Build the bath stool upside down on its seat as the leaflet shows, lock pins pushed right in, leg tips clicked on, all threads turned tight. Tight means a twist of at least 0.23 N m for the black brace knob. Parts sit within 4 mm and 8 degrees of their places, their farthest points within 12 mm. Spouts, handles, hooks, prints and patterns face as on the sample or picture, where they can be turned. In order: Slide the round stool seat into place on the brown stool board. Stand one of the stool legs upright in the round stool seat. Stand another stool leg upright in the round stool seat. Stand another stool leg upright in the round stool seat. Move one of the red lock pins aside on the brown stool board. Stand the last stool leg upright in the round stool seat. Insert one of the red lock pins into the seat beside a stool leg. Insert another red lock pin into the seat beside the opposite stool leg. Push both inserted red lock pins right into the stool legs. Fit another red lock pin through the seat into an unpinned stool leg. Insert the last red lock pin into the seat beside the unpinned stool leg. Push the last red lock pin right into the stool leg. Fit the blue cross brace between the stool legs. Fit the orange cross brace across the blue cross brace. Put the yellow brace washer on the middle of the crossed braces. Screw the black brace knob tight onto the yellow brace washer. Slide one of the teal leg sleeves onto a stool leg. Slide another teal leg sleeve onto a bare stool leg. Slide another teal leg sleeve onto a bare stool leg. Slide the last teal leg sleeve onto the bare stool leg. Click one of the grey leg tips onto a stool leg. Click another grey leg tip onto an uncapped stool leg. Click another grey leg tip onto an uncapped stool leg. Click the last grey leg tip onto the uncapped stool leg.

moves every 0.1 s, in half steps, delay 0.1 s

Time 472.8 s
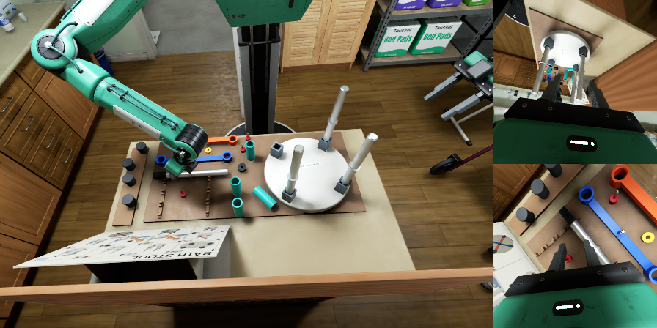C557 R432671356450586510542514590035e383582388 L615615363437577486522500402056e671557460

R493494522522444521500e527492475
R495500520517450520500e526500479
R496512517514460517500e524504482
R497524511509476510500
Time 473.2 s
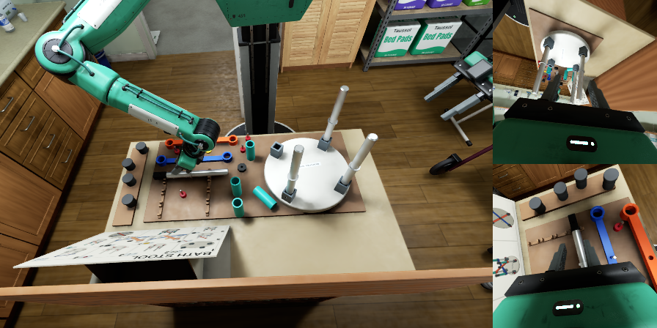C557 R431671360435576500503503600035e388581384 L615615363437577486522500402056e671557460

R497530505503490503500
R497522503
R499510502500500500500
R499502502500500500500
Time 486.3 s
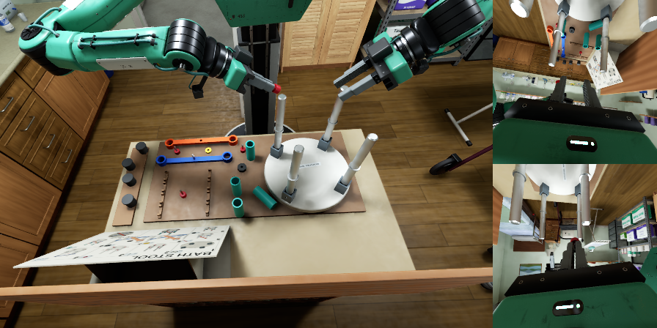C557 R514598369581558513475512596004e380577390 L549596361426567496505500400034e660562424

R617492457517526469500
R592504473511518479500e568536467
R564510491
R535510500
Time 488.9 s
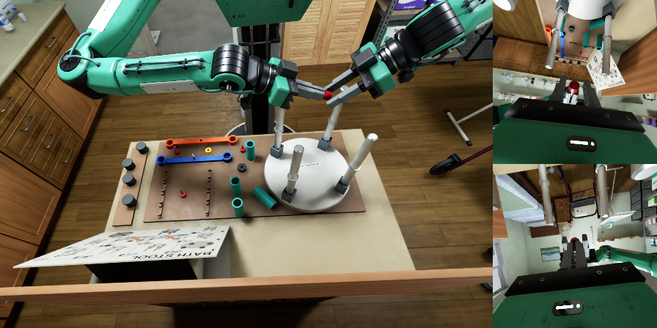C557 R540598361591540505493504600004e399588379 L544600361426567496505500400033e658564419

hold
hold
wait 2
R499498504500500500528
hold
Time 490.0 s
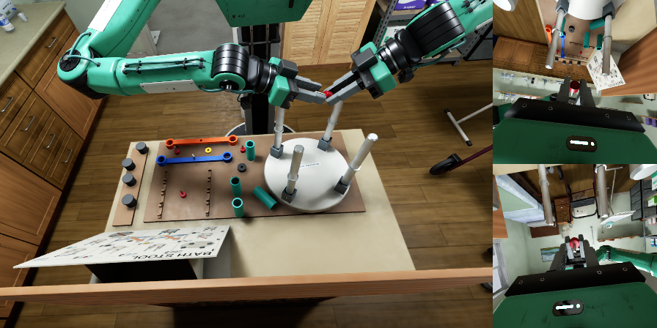C557 R539598361591540505493504600032e399587379 L544600361426567496505500400019e658564420

R431504503499504506500 L563536522507484494500e530492556
R413532505501506514500 L580558532512474491500e535494574
R405570507504508524500 L592576539516466490500
R406598511503510530500 L597584542516464488500
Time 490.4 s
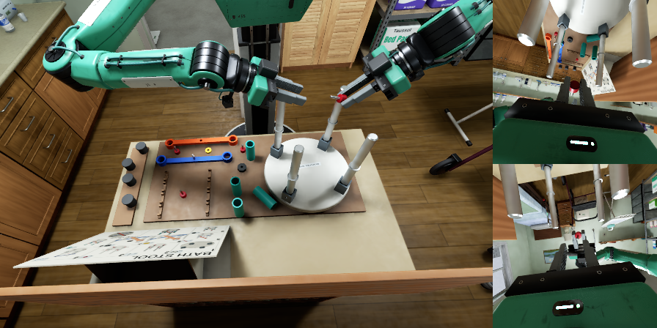C557 R526600361589545503496503600032e388585386 L557608364429570492516505401019e664563432

R405610517504512534500 L599588544518462487500
R412612526504514534500e455488542 L597586544518462487500
R421616538504514534500 L597588544518464487500
R434618549504512534500 L588592548518464487500
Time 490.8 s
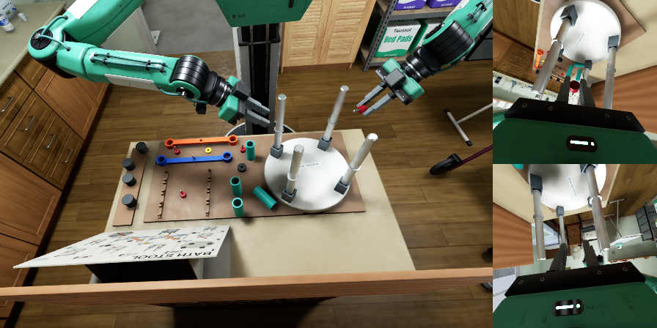C557 R506622364577564497504500600032e376583396 L577626373439577483543514411019e670562451

R447620560506512533500 L572598557518462487500
R457620568504512534500 L537602567518464487500
R460618574504512534500 L493602574514470488500
R465612568504512532500 L455596575510476491500
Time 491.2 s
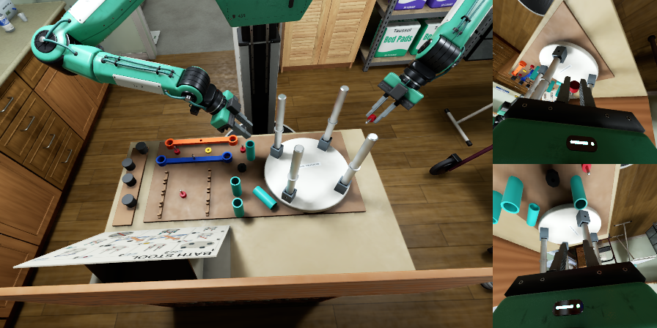C557 R495647376559581493513499599032e373588402 L592647385451584478566520428019e671561463

R469606559502510526500 L429586573509482494500e489546455
R479590542502506518500 L423578564507486496500
R489562521502504510500 L435574545505490497500
R496534507 L457566525503492497500
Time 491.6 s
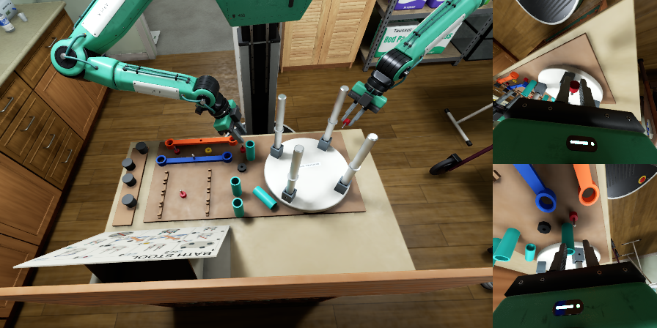C557 R488669388542590491520500598032e375598407 L580666399458588477577521439019e669570456

R499514502 L477548508
L490528500
L498512499
hold
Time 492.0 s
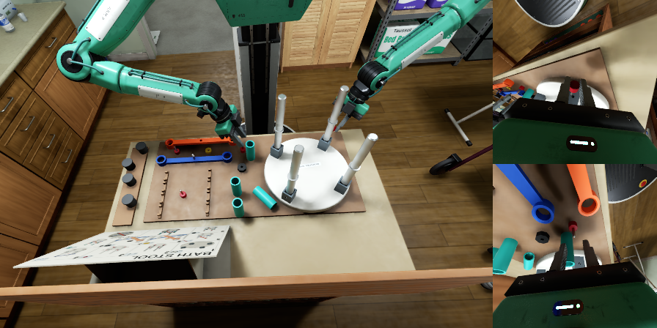C557 R488674389541591492521500598032e376600407 L574677402460589477579521442019e666580450

L500500502
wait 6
L500498500
hold
hold
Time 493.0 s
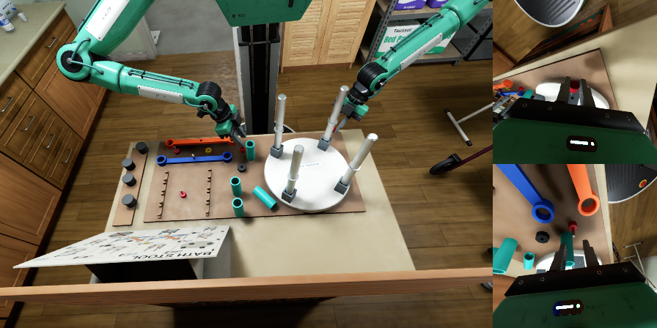C557 R488674389541591492521500598032e376600407 L574678402460589477579521442019e666580450

hold
R500508502
R499520502
R499532502498500500500
R499536502e508512498
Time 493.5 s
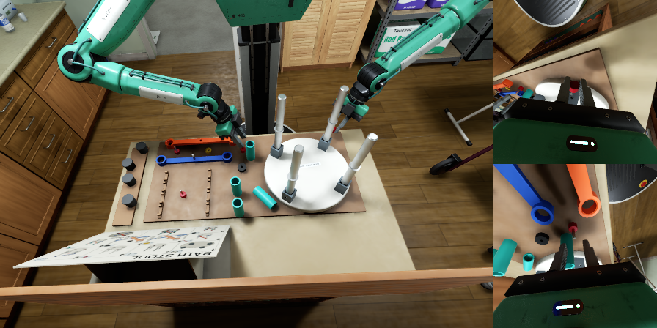C557 R488676389541591492521499598032e377601407 L574678402460589477579521442019e666580450

R500532500
R500524500
R499512502
R499504502
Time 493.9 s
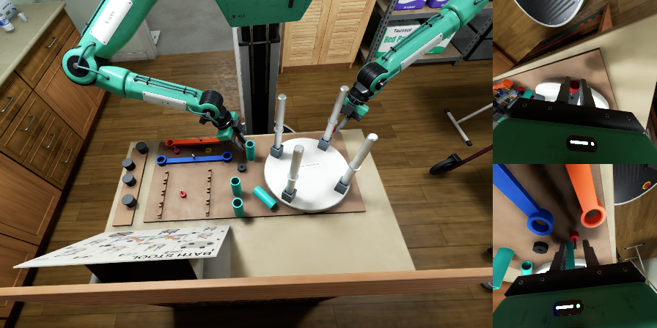C557 R488683389540591491521500598032e378603407 L574678402460589477579521442019e666580450

hold
hold
R499498502500500500475
hold
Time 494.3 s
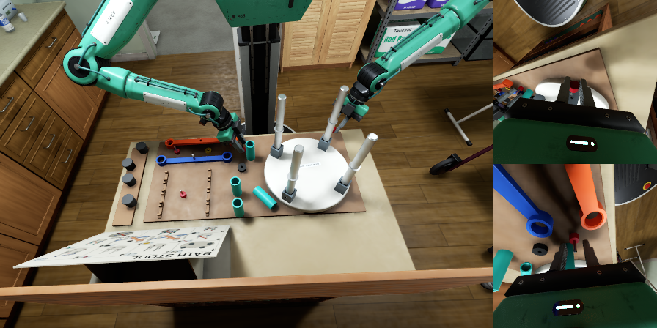C557 R488684389540591491521500598032e378604408 L574678402460589477579521442019e666580450

hold
hold
R500496500500500500497
R500486500
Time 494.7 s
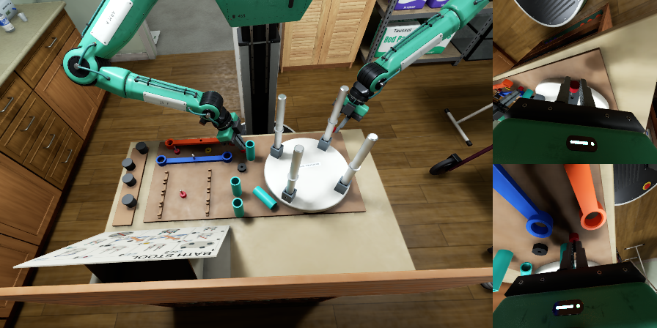C557 R488684389540591491521500598005e378603408 L574678402460589477579521442019e666580450

R500468502
R496442501498500500508
R491424498497498505500
R472438488497490519500
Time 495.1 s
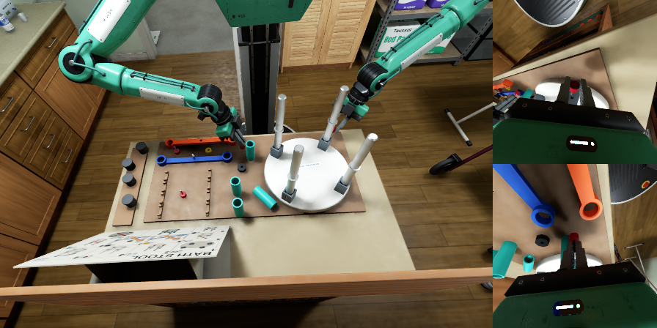C557 R488675388540591490521501598005e377601407 L574678402460589477579521442019e666580450

R453464477495484532500
R438486466492478543500
R426496458492474551500
R421504456491472556500e527472452
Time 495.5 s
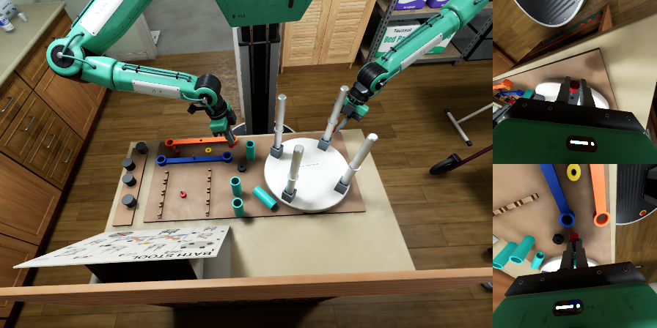C557 R477668383518598490507509599005e377594401 L574678402460589477579521442019e666580450

R421508456491472556500e530476454
R425512456489472556500e533486457
R425516456489472556500e536494462
R428522458489472556500e538498464
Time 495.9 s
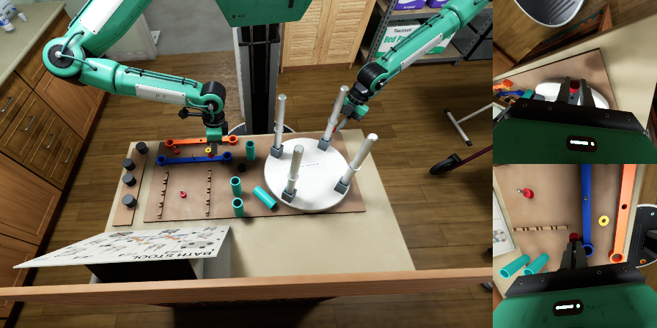C557 R461670373481597483482514597005e382589393 L574678402460589477579521442019e666580450

R430528457489472556500
R432532457489472556500
R434532458491474554500
R442532465491476547500
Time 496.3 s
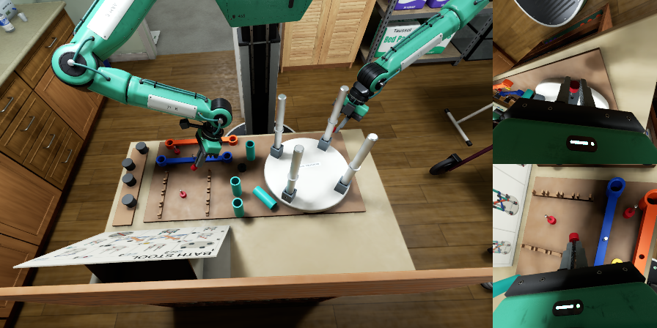C557 R447676364450581469458508591005e390590386 L574678402460589477579521442019e666580450

R452532471491480539500
R469530483494486526500
R484528492497492513500
R495526497
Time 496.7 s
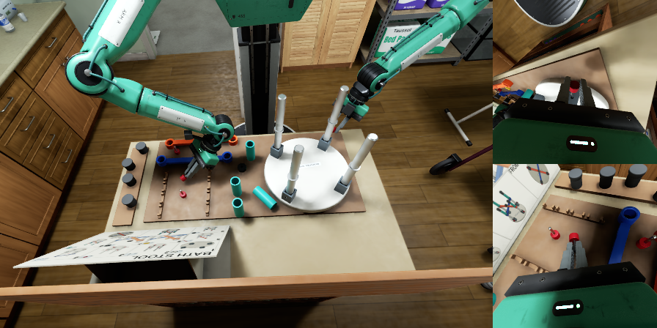C557 R438682358436564459446500584005e397593383 L574678402460589477579521442019e666580450

R498524500
R499514502500500500500
R499504502
hold
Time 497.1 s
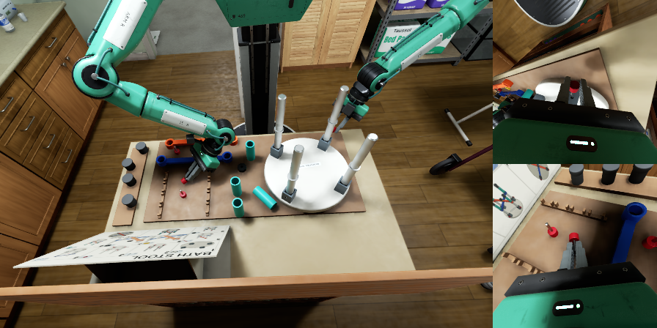C557 R438686358435563458445500584005e399595383 L574678402460589477579521442019e666580450

hold
R499502502502500500529
hold
hold
hold
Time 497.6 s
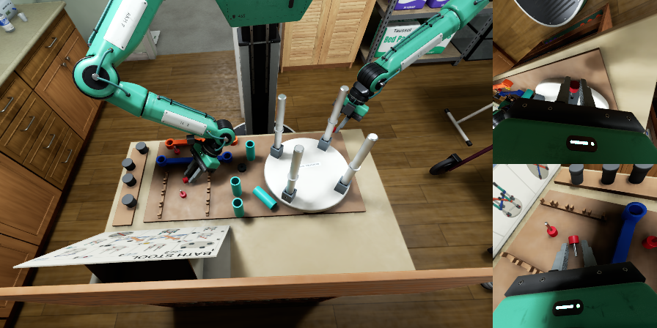C557 R438687358435563458445499584034e399596383 L574678402460589477579521442019e666580450

hold
hold
hold
R498498499504500491500
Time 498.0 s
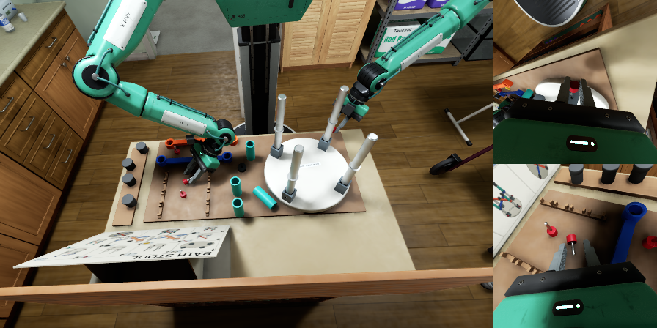C557 R438687358435564458445499584034e399596383 L574678402460589477579521442019e666580450

R495500497512500481500e468472506
R492502494524498463500
R490502494537496448500
R488500493542496438500
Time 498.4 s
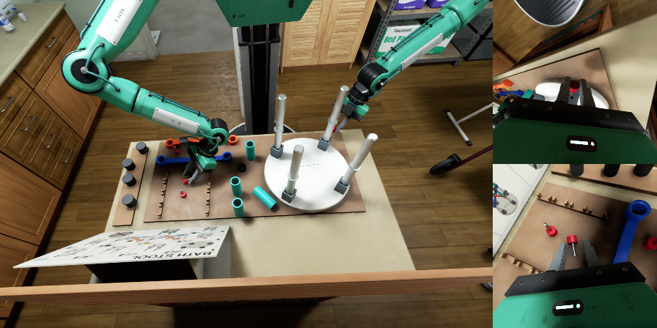C557 R437687357445576464445499584034e392591385 L574678402460589477579521442019e666580450

R490498494545496433500
R494496493545496433500
R494496493543496434500
R494494493542498436500
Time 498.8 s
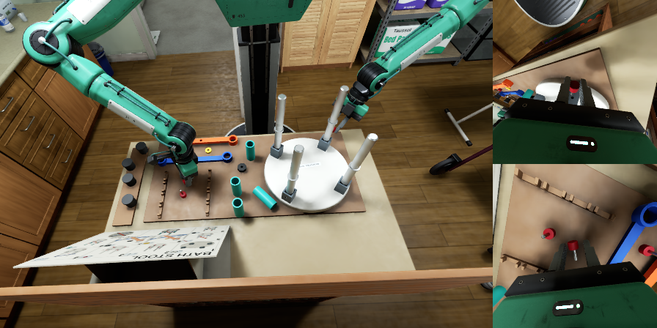C557 R435687356486599493442498581034e375579395 L574678402460589477579521442019e666580450

R494494493541498439500
R497492495530498454500
R500494498519498469500
hold
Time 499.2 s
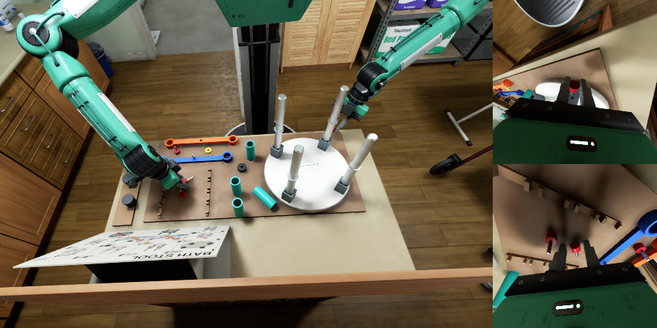C557 R434687354527594521440499580034e371579401 L574678402460589477579521442019e666580450

R501498504503500495500
hold
hold
hold
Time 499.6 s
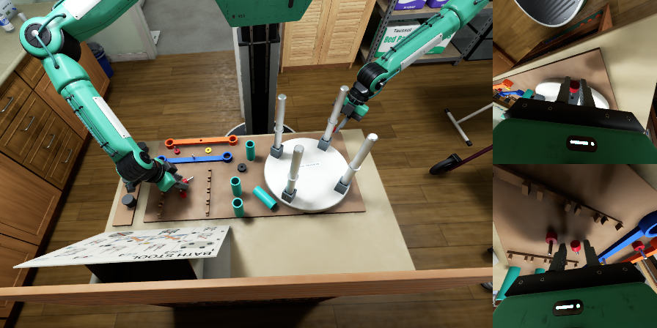C557 R434686354533591525440500580034e371581401 L574678402460589477579521442019e666580450

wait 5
R500498502
hold
hold
R498502500502500500500
R496506501
R496508501
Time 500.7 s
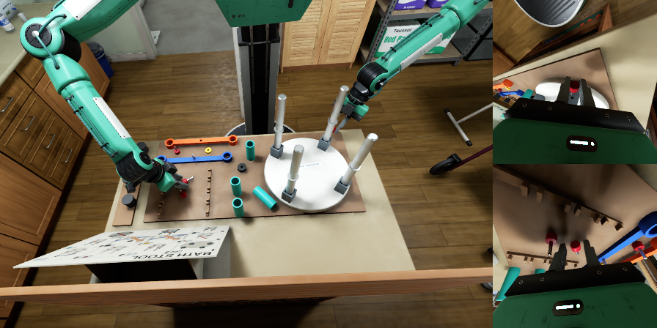C557 R434687354533591525440500580034e371581401 L574678402460589477579521442019e666580450

R498508500
hold
hold
hold
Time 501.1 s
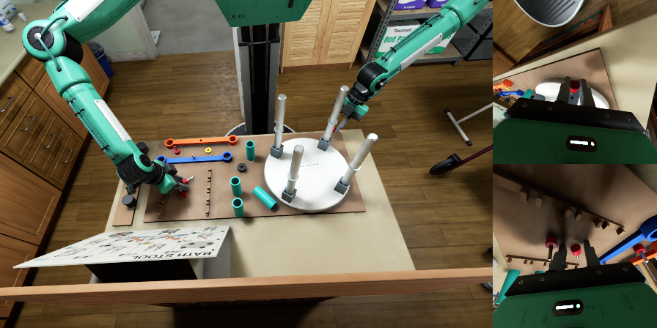C557 R434688354533591525440500580034e372582401 L574678402460589477579521442019e666580450

hold
R499500502
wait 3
R500498502500500500466
hold
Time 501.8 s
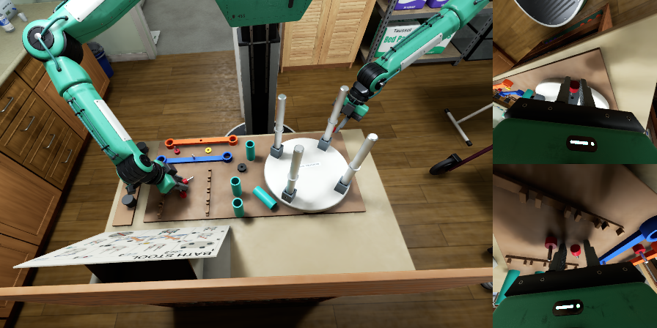C557 R434688354533591525440500580034e372582401 L574678402460589477579521442019e666580450

hold
hold
R500488502
R500472502e495482497
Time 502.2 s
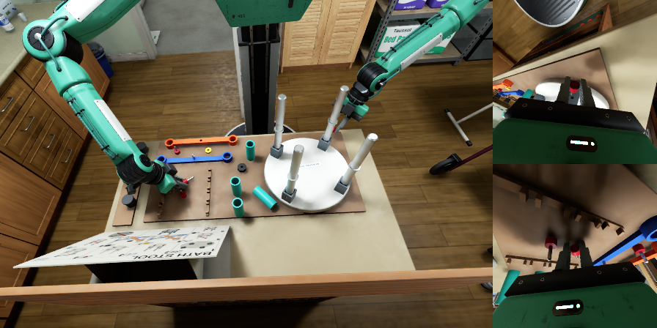C557 R434688354533591526440499580018e372582401 L574678402460589477579521442019e666580450

R516448500
R543426498500496500500
R575414496502492500500
R601412494502490500500
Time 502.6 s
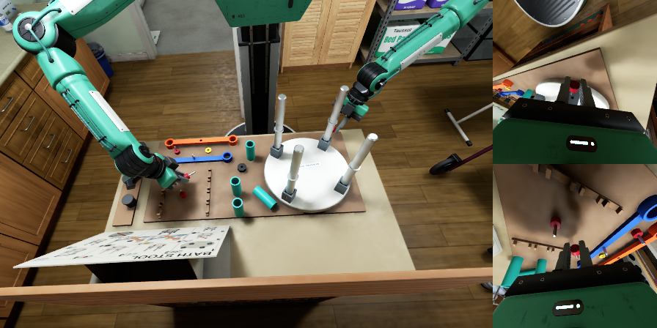C557 R439677353533591526439500579017e370577400 L574678402460589477579520442019e666580450

R615416490500488500500e542480444
R619420489500488500500e553482438 L500500502
R621430483500486500500e567486430
R624446470500486500500e586496423
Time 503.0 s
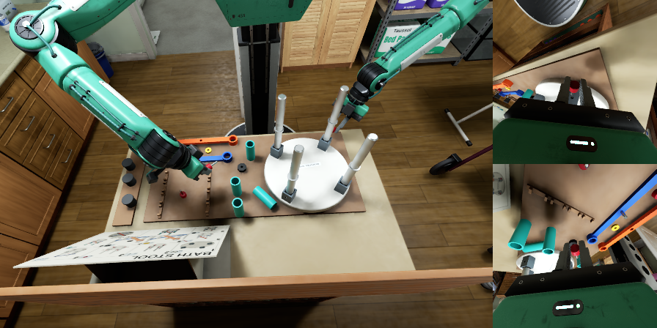C557 R463659351530591529432499574017e378573390 L574678402460589477579521442019e666580450

R624470453500486500500e606508420
R623498437500486500500e624522424
R614526427500488498500e634532434
R602546421500488498500e641540447
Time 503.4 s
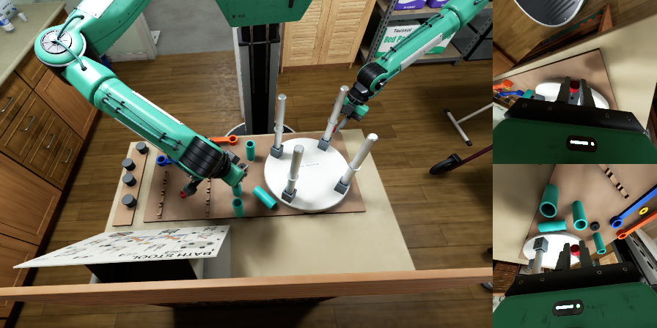C557 R490655339527591533425498566017e399574374 L574678402460589477579521442019e666580450

R592556420498490499500e647544460
R582558422498490500500
R563552439496492501500
R541544465
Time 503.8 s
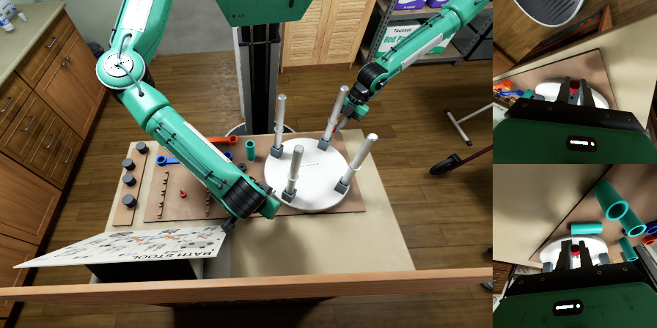C557 R509667323524590535420498560017e429582365 L574678402460589477579521442019e666580450

R519536483498498499500
R507532494
R502528501
R503524503
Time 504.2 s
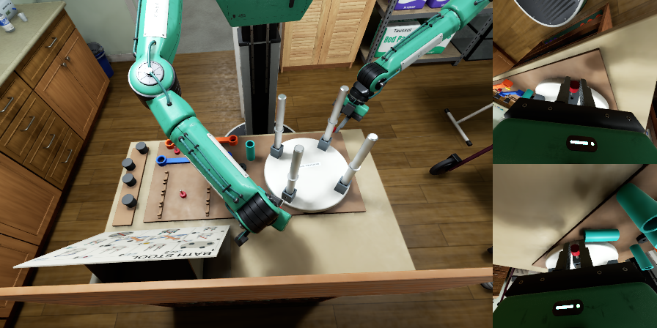C557 R514674319524591535419499558017e443588366 L574678402460589477579521442019e666580450

R501516506
R499506504
R497500503
hold
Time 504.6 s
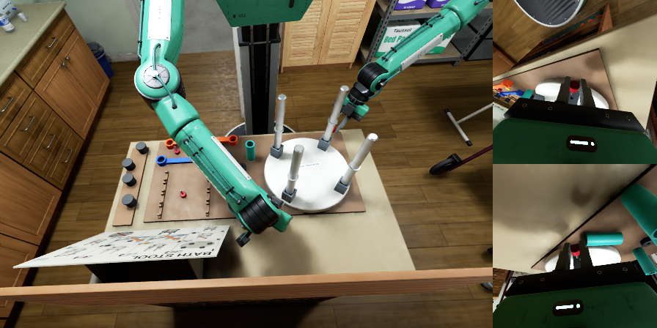C557 R515677320524591535419499558017e445590367 L574678402460589477579521442019e666580450

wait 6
R497496503
hold
hold
R497498503
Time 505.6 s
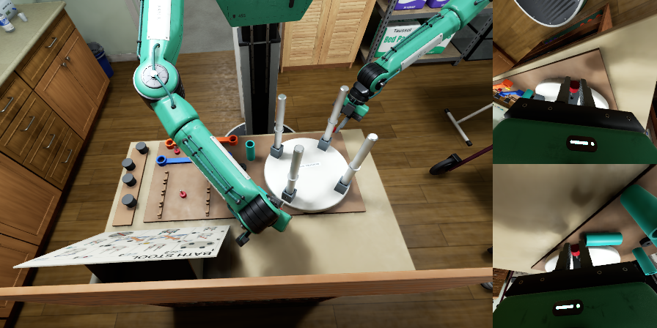C557 R514677320524591535419499558017e445590367 L574678402460589477579521442019e666580450

hold
R499498502 L498498500
R502498508498500500500 L495498495500502500500
R508498515 L493498489
R509498518 L490498486500502500500
R509498518 L488498484500502500500
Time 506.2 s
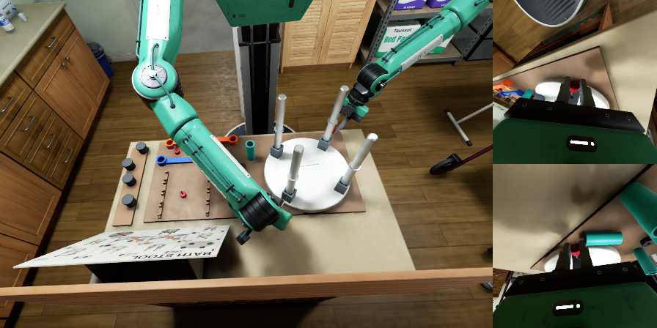C557 R515677321524591534419499558017e444590367 L574678401460589478578521442019e666580449

R508498517 L488498484
R508498515e505496497 L486498487
R508498515 L489498488
R508498515500500500500 L492498492
